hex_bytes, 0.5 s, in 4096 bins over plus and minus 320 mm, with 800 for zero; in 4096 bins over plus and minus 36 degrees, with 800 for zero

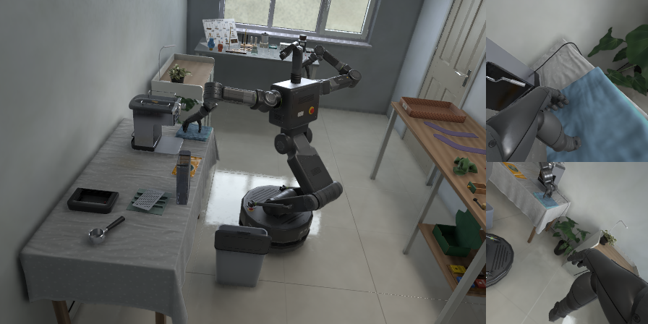R 501 843 2564, 0 100 0, -99 0 -11, 96, tips 15 -12 123, 21 106 124, 4 106 125, -13 107 122, -28 104 102. L -214 1109 2116, 0 100 0, 100 0 -5, 70, tips 15 -4 124, 21 -89 125, 4 -89 125, -12 -90 122, -27 -90 109. Base. Camera 1887, 5 53 85, 100 -10 0

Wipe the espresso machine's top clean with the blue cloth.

8008008008008008000008008008008008008008008008008008008008008008007FD7FD81A80080080044A800800800800800800800800800800800800800800800800800800
